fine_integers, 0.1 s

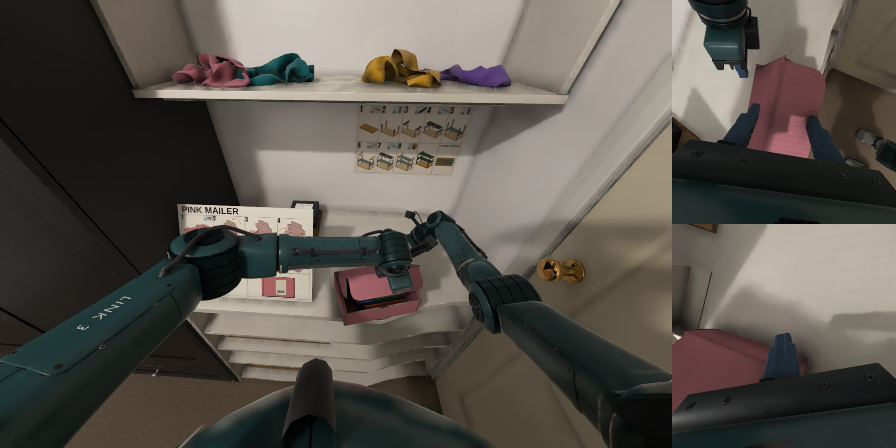R 629 -245 831, 23 48 -85, 50 -81 -32, 0. L 470 -195 936, 39 -30 -87, -92 -11 -37, 63. Base. Head -5 40. Camera 114 -6 1420, 76 -6 -64, -8 -100 0
62924,-24466,83078,-25906,-6255,-4811,0,46960,-19514,93638,-21669,20597,-7876,6280,0,0,0,-786,6980

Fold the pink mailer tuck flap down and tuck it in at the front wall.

61509,-24099,82654,-25835,-5889,-4697,23,47693,-19420,92113,-21130,20309,-8309,5971,-2,17,-3,-782,6980
